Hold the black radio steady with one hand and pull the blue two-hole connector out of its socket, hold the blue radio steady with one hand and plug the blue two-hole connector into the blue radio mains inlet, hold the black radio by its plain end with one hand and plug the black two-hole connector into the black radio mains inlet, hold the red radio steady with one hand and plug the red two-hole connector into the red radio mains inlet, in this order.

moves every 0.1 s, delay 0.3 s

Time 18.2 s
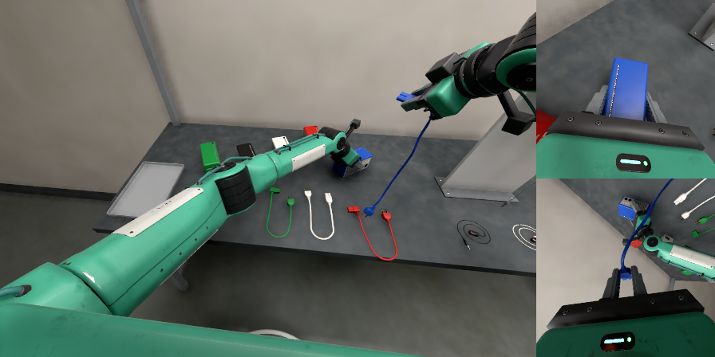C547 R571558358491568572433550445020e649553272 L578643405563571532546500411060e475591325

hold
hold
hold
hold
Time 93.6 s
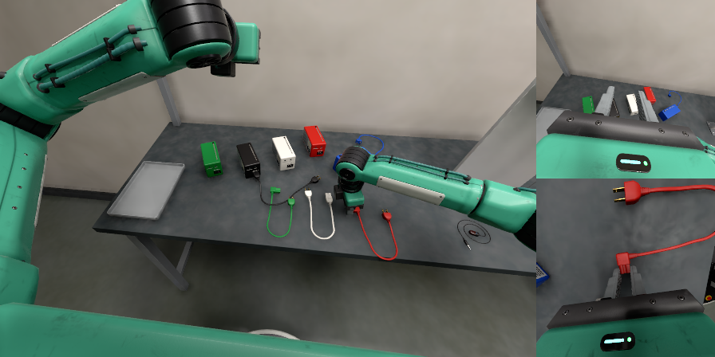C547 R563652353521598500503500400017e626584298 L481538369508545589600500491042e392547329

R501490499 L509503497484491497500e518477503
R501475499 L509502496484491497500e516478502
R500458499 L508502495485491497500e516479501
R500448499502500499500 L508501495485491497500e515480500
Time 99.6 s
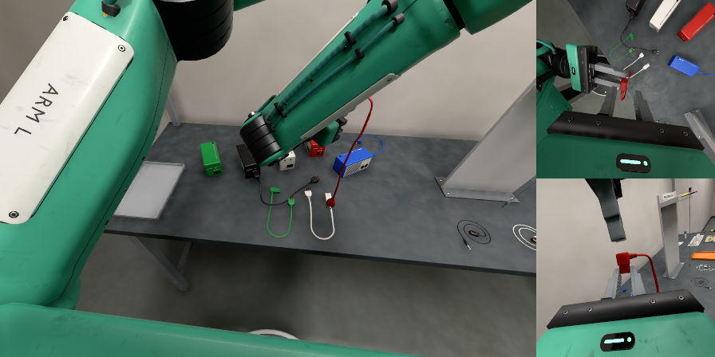C547 R539557357578502562561513422017e552486297 L542543358479597491575522563032e473506317

L498508497
L498503498e499500501
Le501500500
hold
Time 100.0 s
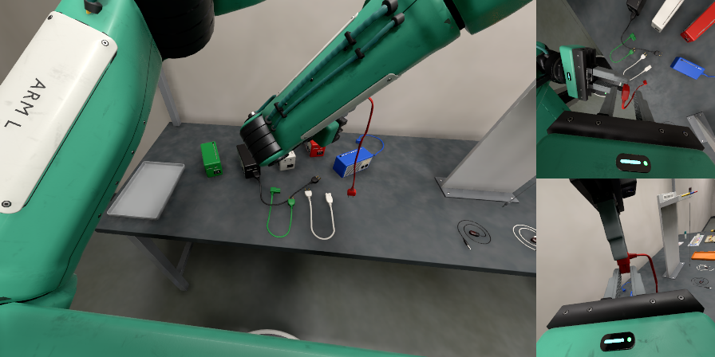C547 R540557357578502562561513422017e553486297 L540549357479597491574522563032e469507319

L500499498500500500468
hold
hold
hold
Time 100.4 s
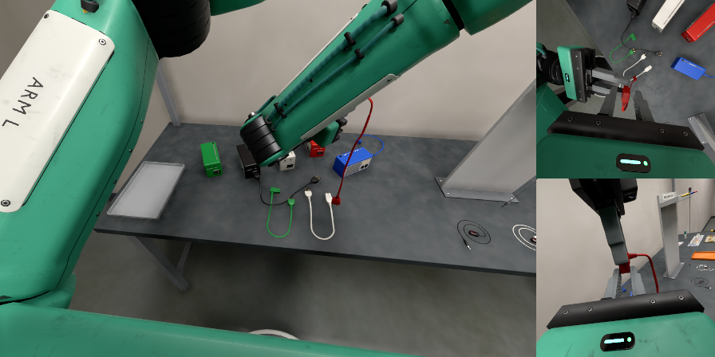C547 R540557357578502562561513422017e553486297 L539550357479597491574522563032e469506319

hold
hold
hold
R499499499500500500522
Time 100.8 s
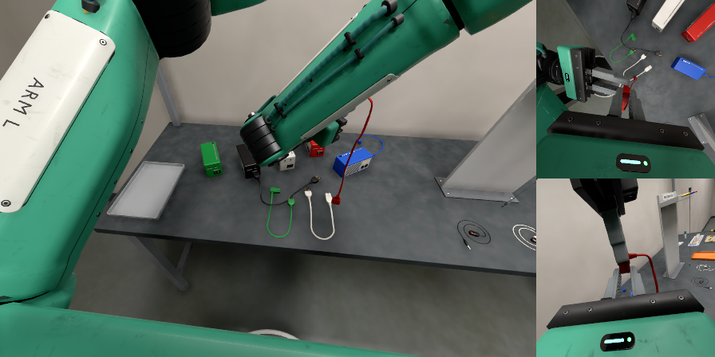C547 R540557357578502562561513422017e552486297 L540550357479597491574522563012e469506319

hold
hold
hold
hold
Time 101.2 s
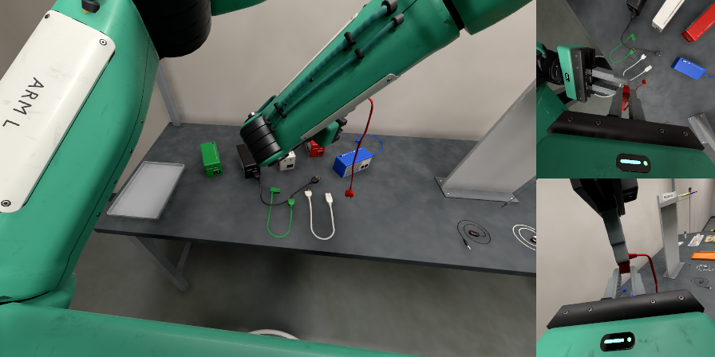C547 R539557357578502562561513422030e553486297 L540550357479597491574522563012e469506319

R494499494
R485499487 L499499499
R479498483e481499495
R478498483e473495489
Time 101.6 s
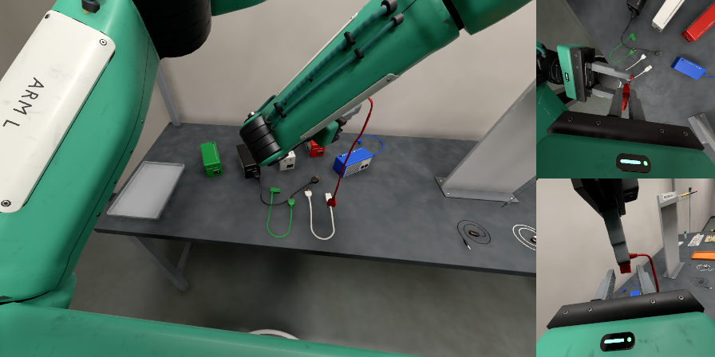C547 R539557357578502562561513422039e552486297 L540550357479597491574522563012e469506319

R485499487e477495490
R493499494
hold
R501500500
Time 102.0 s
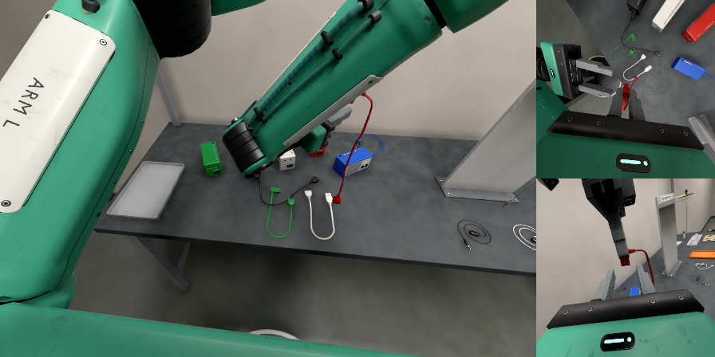C547 R532557351578502562562513422039e545484294 L540550357479597491574522563012e469506319

hold
L499499498
hold
R499499497
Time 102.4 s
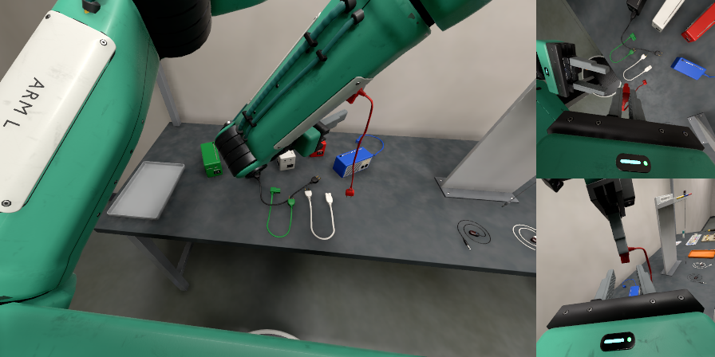C547 R531557350578502562561512422039e542484293 L540550357479597491574522563012e469506319

hold
hold
R500499499
hold
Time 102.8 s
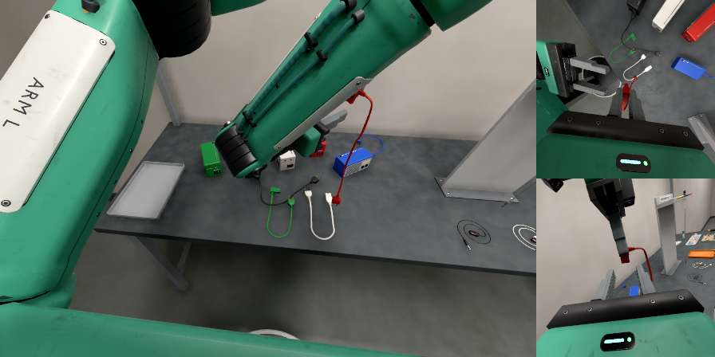C547 R531557350578502562561513422039e542484293 L540550357479597491574522563012e469506319

hold
hold
hold
hold
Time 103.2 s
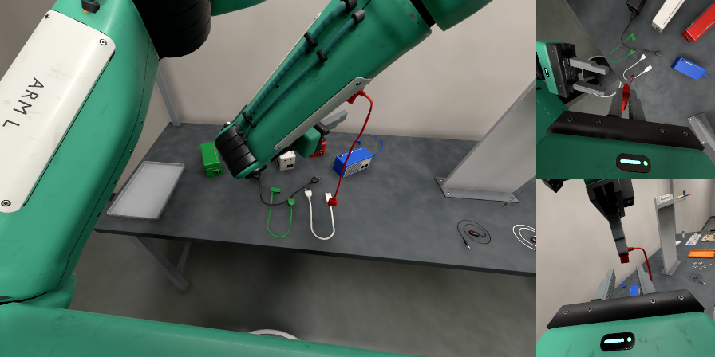C547 R531557349578502562561512422039e542484293 L540550357479597491574522563012e469506319

hold
hold
hold
hold
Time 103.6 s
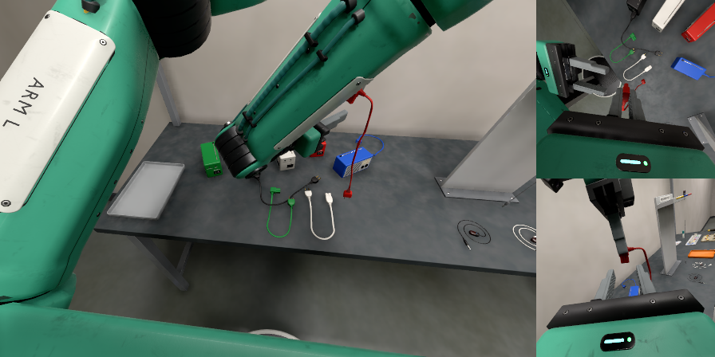C547 R531557349578502562561513422039e542484293 L540550357479597491574522563012e469506319

hold
hold
hold
hold
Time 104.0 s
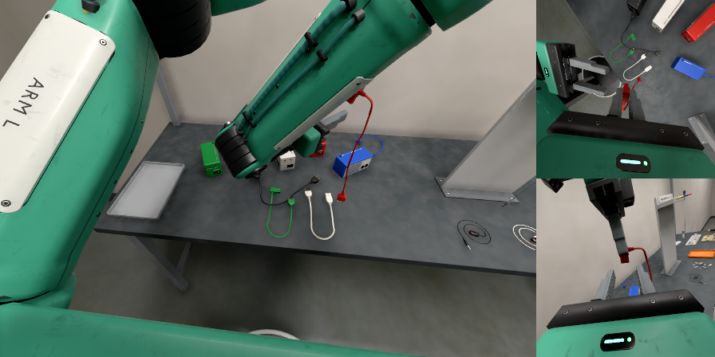C547 R531557349578502562561513422039e542484293 L540550357479597491574522563012e469506319

hold
hold
hold
hold
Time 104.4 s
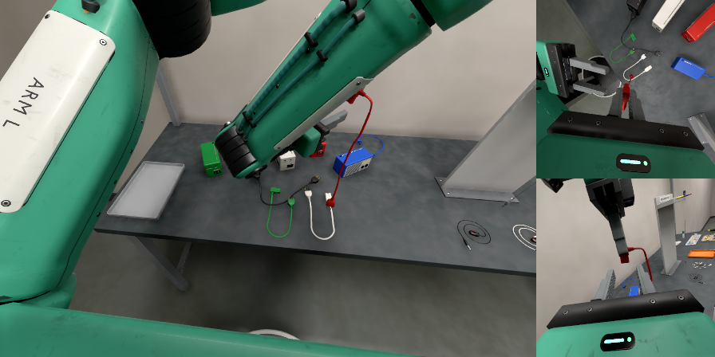C547 R531557349578502562561513422039e542484293 L540550357479597491574522563012e469506319

hold
hold
hold
hold
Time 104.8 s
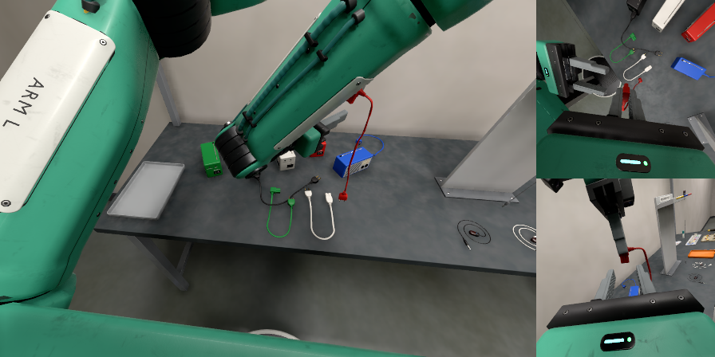C547 R531557349578502562561512422039e542484293 L540550357479597491574522563012e469506319

hold
hold
hold
hold
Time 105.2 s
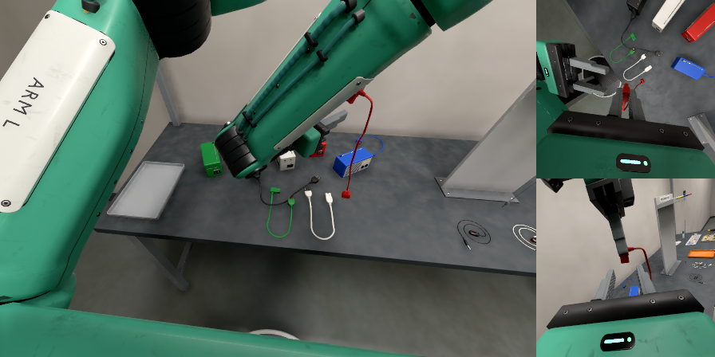C547 R531557349578502562561513422039e542484293 L540550357479597491574522563012e469506319

hold
hold
hold
hold
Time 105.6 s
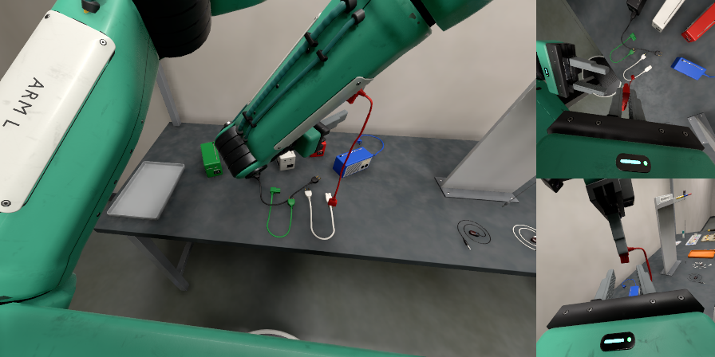C547 R531557349578502562561513422039e542484293 L540550357479597491574522563012e469506319

L494499501503500496500
L487500505506499493500
L480499509510498490500
L477500511512498488500e452486504
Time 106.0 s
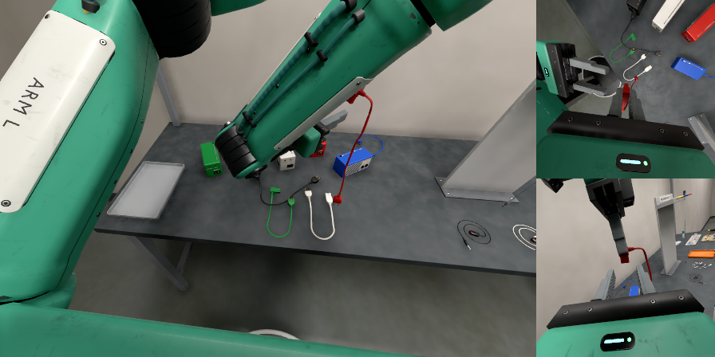C547 R531557349578502562561513422039e542484293 L540550357479597491575522563012e467506320

L475499511512498487500e448487502
L475499511513498487500
L476499511513498487500
L476498511513498487500
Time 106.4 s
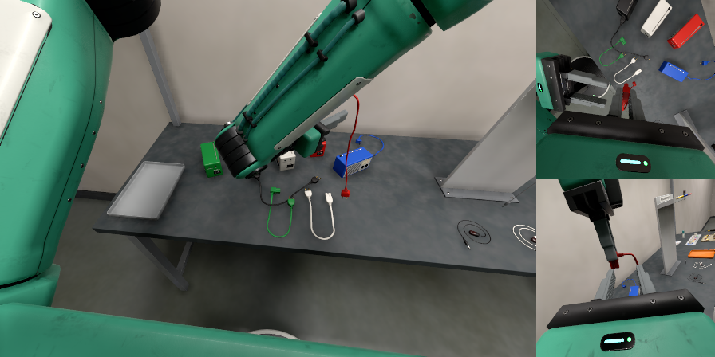C547 R531557349578502562561512422039e543484293 L531551362494600506575500566012e446499321

L476498511513498487500
R500500500500499500540 L476498511513498487500e453500493
R501505507498498501540 L476498511512498486500e454502492
R503511515495496502538 L476497512512498486500
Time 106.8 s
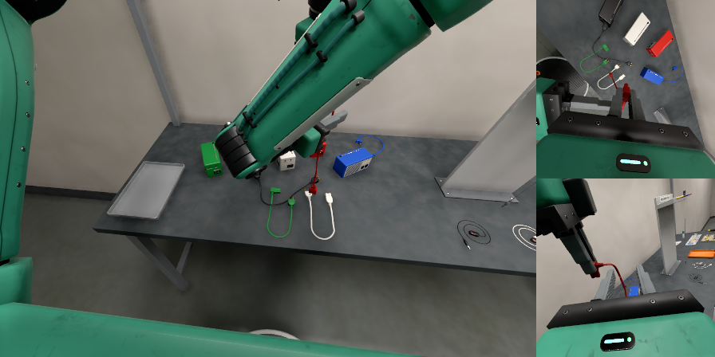C547 R531557349578502562561512422039e543484293 L522551366510597523571477566012e430498320

R506519526491493502500 L476497512512498486500
R507525533489491503500 L476497511512499486500
R507530538487490504500 L476497511512499486500
R507531540486489504500e531521521 L476497510511499486500
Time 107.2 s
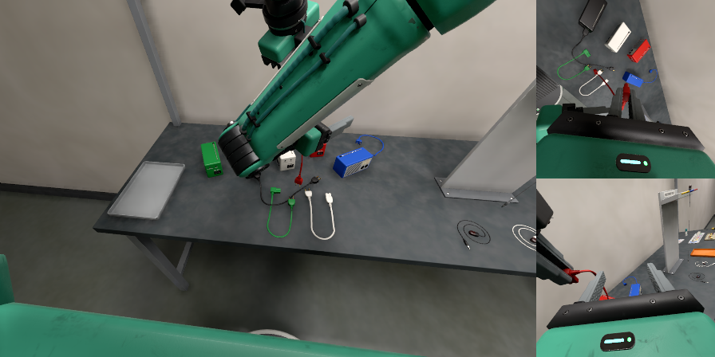C547 R531561354575507565565510424079e546486297 L510550373530585544560448560012e405500315

R507531541486489505500e546532528 L477496510511499486500
R508532541486488505500e557542531 L477496510512499485500
R508532540486488505500e557548528 L478496510511499486500
R508532540486489504500e549548522 L478496509510499487500
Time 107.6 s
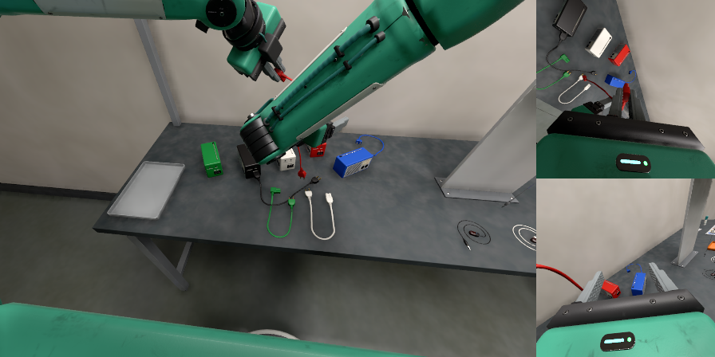C547 R534574371565524573575499434084e560495306 L499549377545568558546427550012e387507310

R508532540487488504500e542548517 L482496506509499489500
R507532540487487504500e532541512 L487497503507500492500
R507532541488486505500e522532508 L494498501
R506530540490486505500e515526506 L499498500501500499500
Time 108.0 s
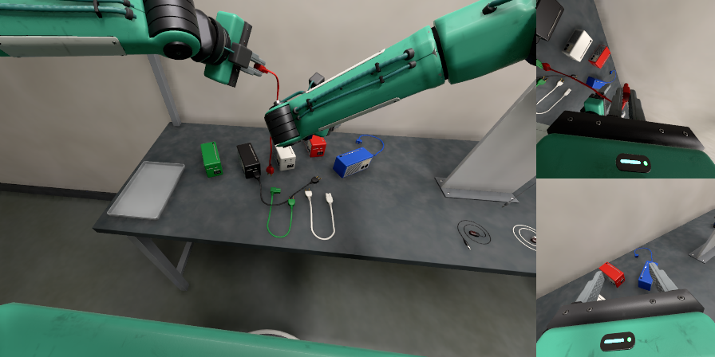C547 R536588389551543575584491447084e580514315 L489548382556548568529412538012e373517306

R507531540490485505500e512527506
R506530539490484505500e509527506
R505530539491484505500
R505530539491485505500
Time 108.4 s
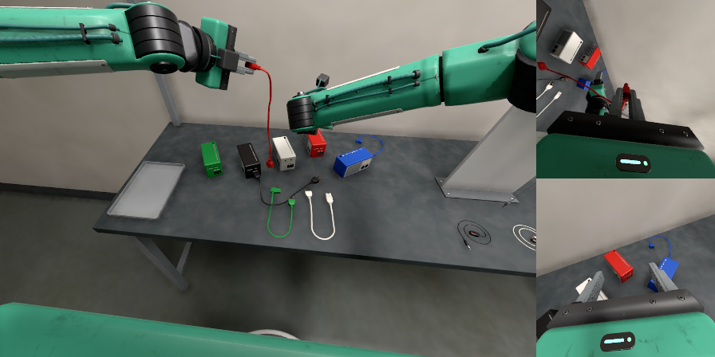C547 R538602406533559574594489466084e588526318 L486547383558541570525409533012e370520305

R506530539490485505500
R505529538491485505500
R505526534492486505500
R504523530492487504500
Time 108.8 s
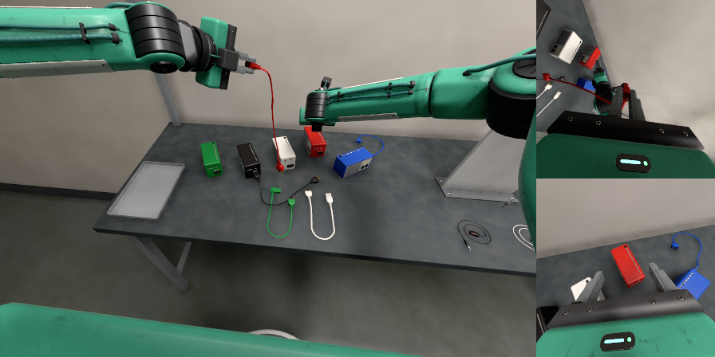C547 R540616424513571569599492489084e588539321 L486547383558541570525409533012e370520305

R503517523494490503500 L500499498
R501512515497493503500
R501505506
hold
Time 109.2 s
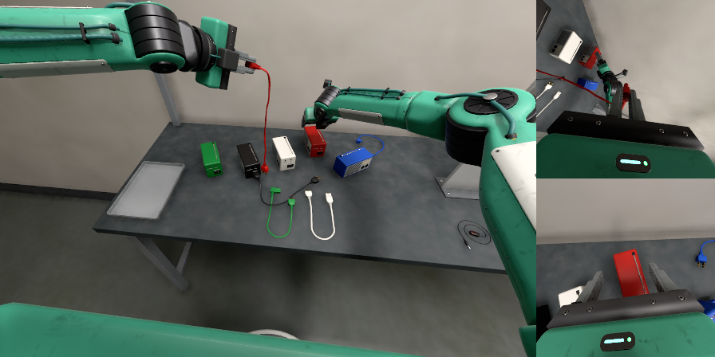C548 R542626437498579561600497507084e584553324 L486547383558541570525409533012e370520305

R501498498500500500500
hold
hold
hold
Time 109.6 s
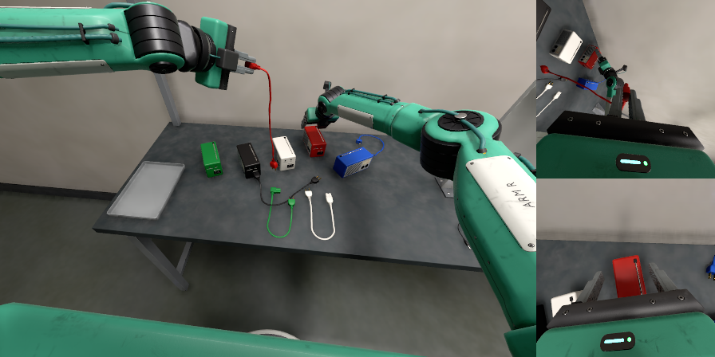C548 R542630441492581558599500513084e580560325 L486547383558541570525409533012e370520305

hold
R501498498 L502499499
L504499499
hold
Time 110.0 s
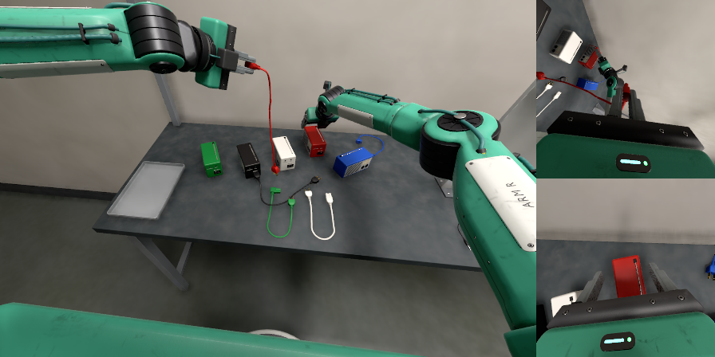C548 R542630441492581558599500513084e580560325 L486547383558541570525409533012e370520305

hold
L500499498
R501498498
hold
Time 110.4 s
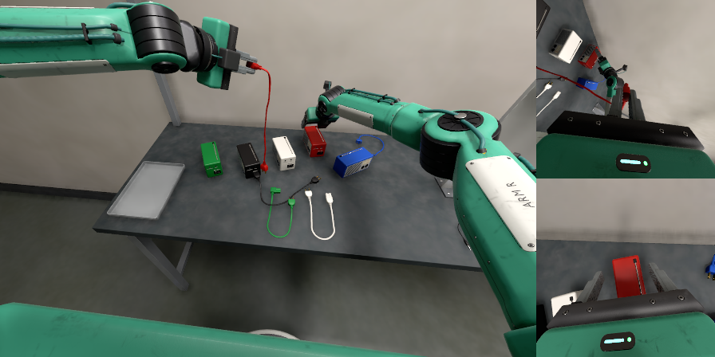C548 R542630441492581558599500513084e580560325 L487547383558541570525409533012e371520305

R501501497
R502509493500499500500
R503518490500498500500
R502526492501498500500e500513498
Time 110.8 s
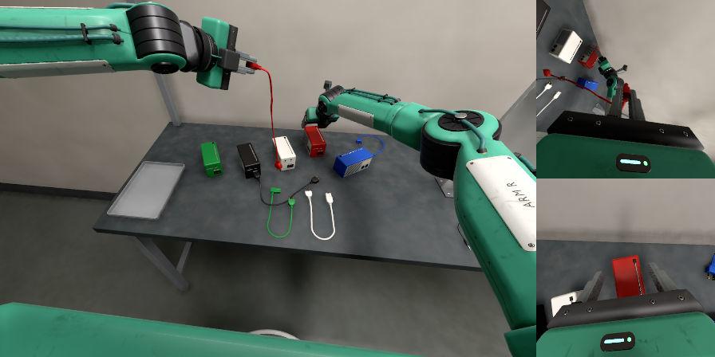C548 R543630441492581558599500513084e580560325 L487547383558541570525409533012e371520305

R501529494
R501525496
R501517498
R500508498
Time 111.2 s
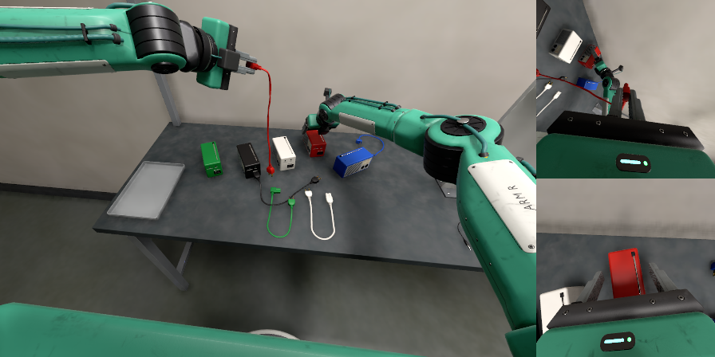C547 R543637439491581558599500515084e582563324 L487547383558541570525409533012e370520305

hold
hold
R501498498500500500460
R501498498500500500460
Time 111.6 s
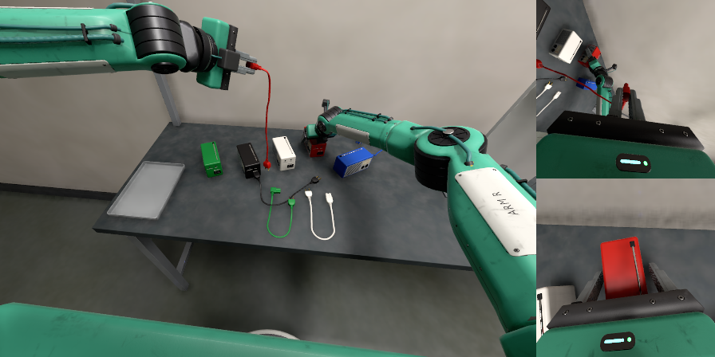C548 R543645438491581558599500516084e581568324 L487547383558541570525409533012e370520305

R501499498500500500460
R501499498500500500490
R501499498500500500490
R501499498500500500490
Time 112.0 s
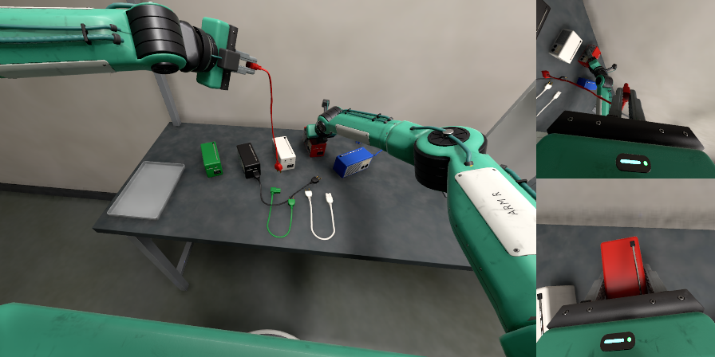C548 R543645438491581558599500516060e581568324 L487547383558541570525409533012e370520305

hold
hold
hold
hold
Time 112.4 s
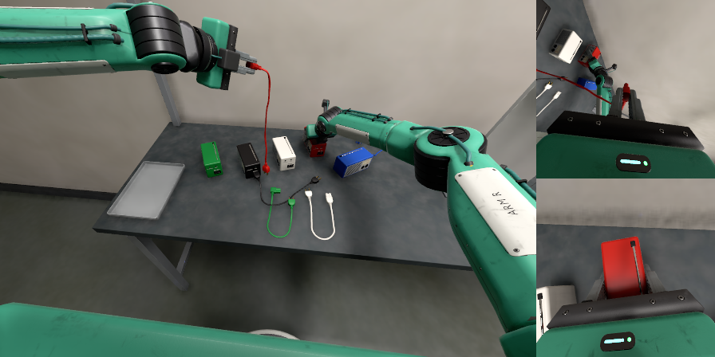C547 R543645438491581558599500516060e581568324 L487547383558541570525409533012e371520305

hold
hold
hold
hold
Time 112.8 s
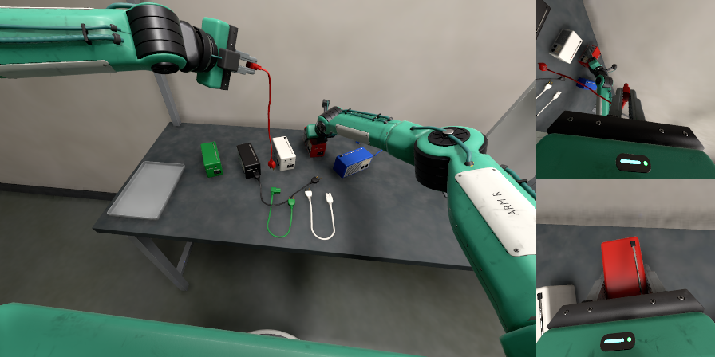C547 R544645438491581558599500516060e581568324 L487547383558541570525409533012e371520305

hold
hold
hold
hold
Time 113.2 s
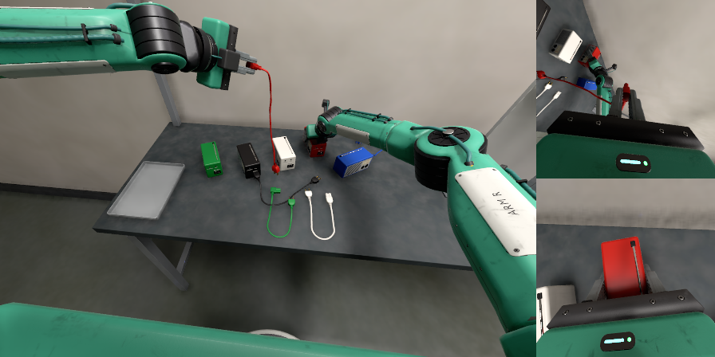C547 R544645438491581558599500516060e581568324 L487547383558541570525409533012e371520305

hold
hold
hold
hold
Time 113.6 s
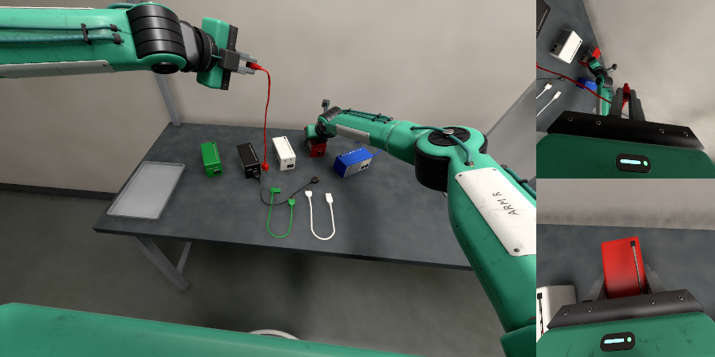C547 R544645438491581558599500516060e581568324 L487547383558541570525409533012e371520305

hold
hold
hold
hold
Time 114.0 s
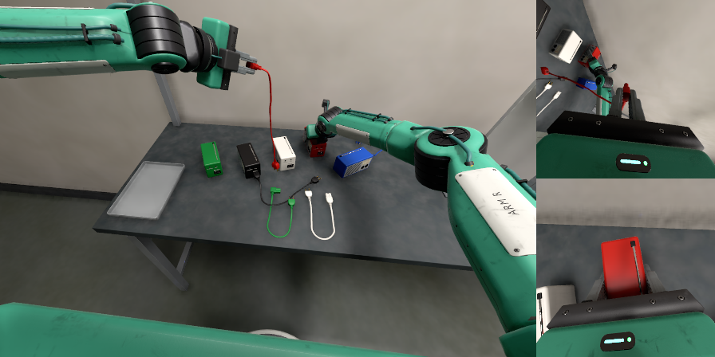C547 R544645438491581558599500516060e581568324 L487547383558541570525409533012e371520305

hold
hold
hold
hold
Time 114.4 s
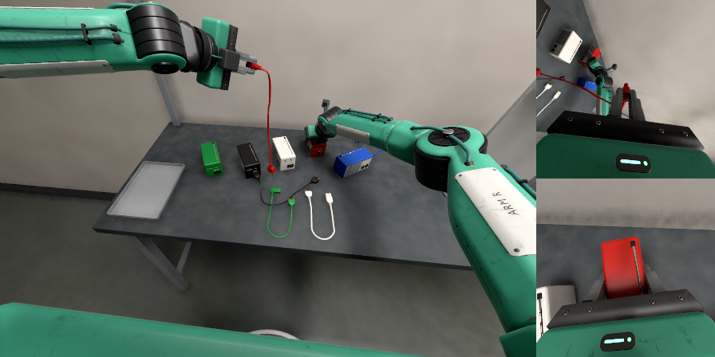C547 R544645438491581558599500516060e581568324 L487547383558541570525409533012e371520305

hold
hold
hold
hold
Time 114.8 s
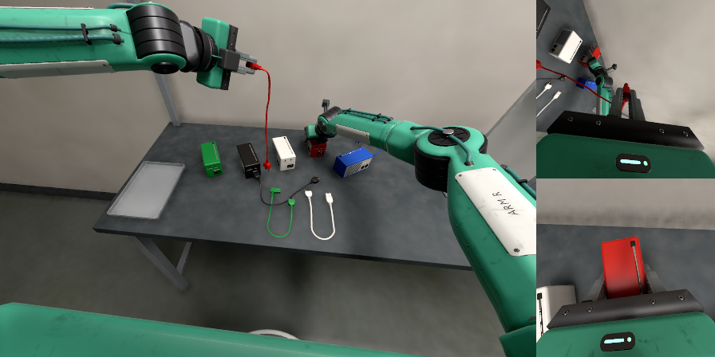C547 R544645438491581558599500516060e581568324 L487547383558541570525409533012e371520305

hold
hold
hold
hold
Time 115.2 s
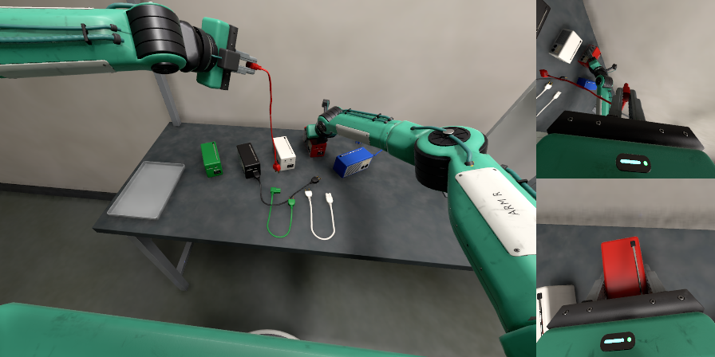C547 R544645438491581558599500516060e581568324 L487547383558541570525409533012e370520305

hold
R500486498
R500471498
R500454498e508476500
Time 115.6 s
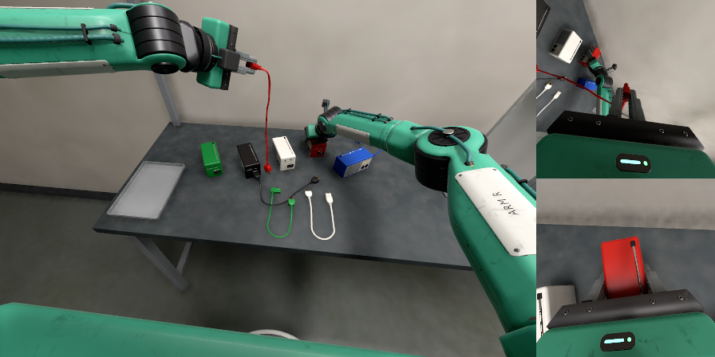C547 R544645438491581558599500516060e581568324 L487547383558541570525409533012e371520305

R501446497499500501500e508470499
R502442496498502503500e507471499
R502444494496504506500e506475499 L502498498
R503446491493506508500e505478497 L510498500501498502500e513492507
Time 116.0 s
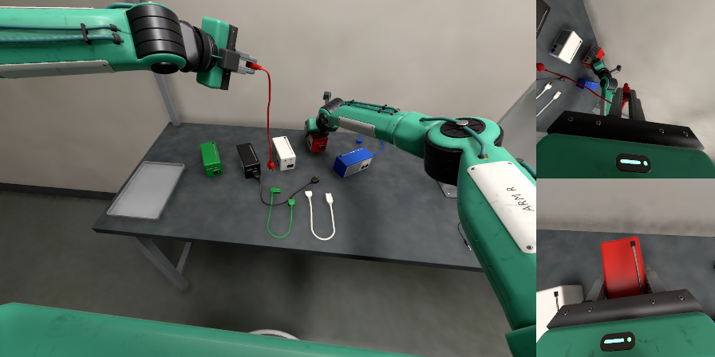C548 R543633438491581558599500516060e585557324 L487547382558541570525409533012e370520305

R503446490491507510500e503482497 L520498501502497504500
R504445489491508512500e501481499 L532495502503495507500
R505446489491508512500e499481498 L541494502503494509500
R504445488490508512500e495482499 L546494502504493510500
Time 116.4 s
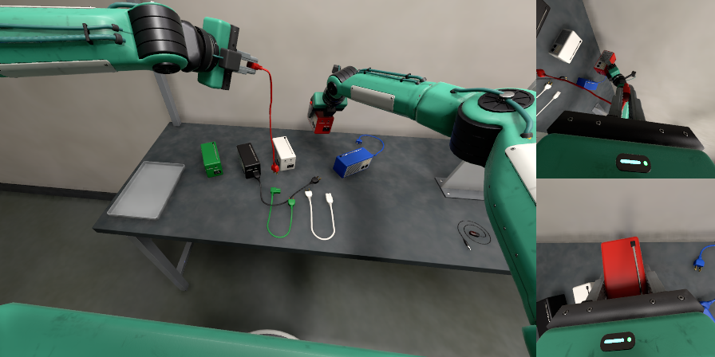C548 R544612436488584554599508510060e589548322 L488547383557542571525409533012e373518306

R503444488490508512500e492484500 L547494503504493511500
R503444488490508512500e488484501 L547493503505493511500
R503446488490508512500e484485501 L547493502505493510500
R502445488491508512500e481485503 L547493502505493510500
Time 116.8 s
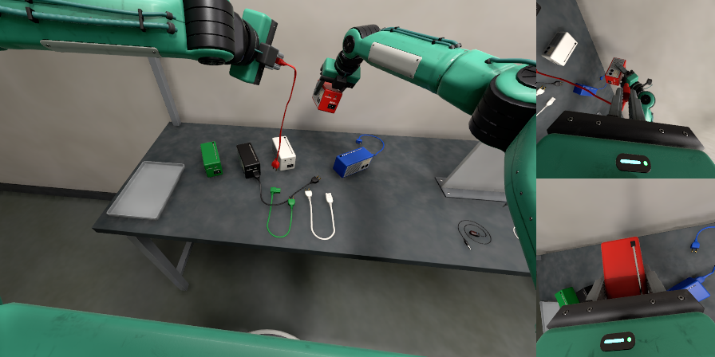C548 R546587432478588542596527494060e590537320 L507545385544545578535412532012e398506317

R501446487491508511500e479484500 L546493503504493510500
R500454480493506508500 L543493502504494510500
R499463474495504505500 L538494502504495509500
R498473473497502504500 L529495501503496506500e544500498
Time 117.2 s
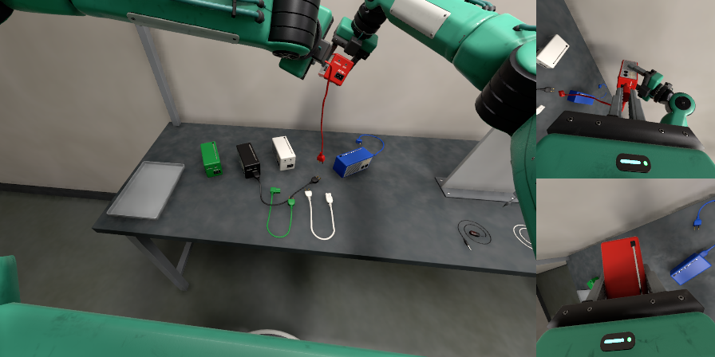C548 R547564428467589532589541478060e585529320 L527542387528546584545416531012e426498320

R497483477499501502500 L519496500502497504500
R497492485 L508496499
R497495493 L501499499
L498499500501500500500
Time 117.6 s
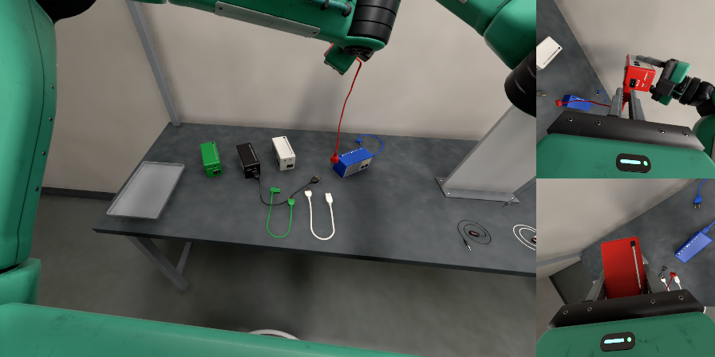C548 R546551419462588528584545470060e593523315 L542540388516545588553421531012e445497319

L498499500
hold
hold
hold
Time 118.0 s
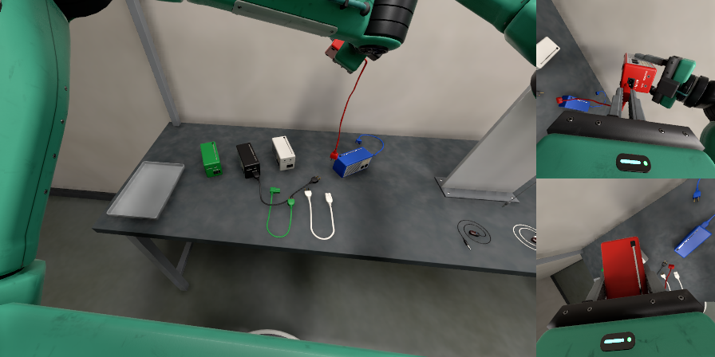C548 R546549416462588528584545470060e595522314 L544540389515544588554421530012e447497318

hold
hold
hold
R498498498
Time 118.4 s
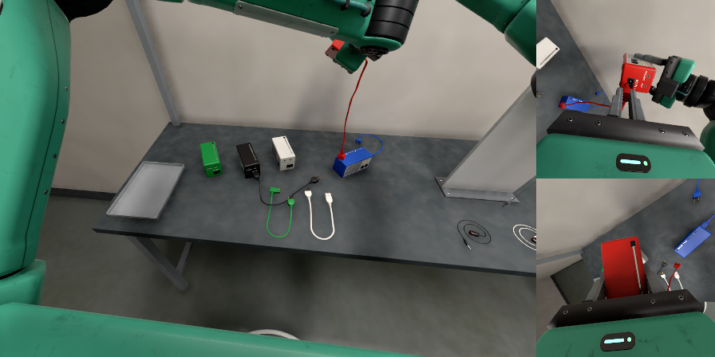C548 R546549416462588528584545470060e595522314 L544540389515544588554421530012e447497319

R496498498 L496498498
hold
hold
L499499499
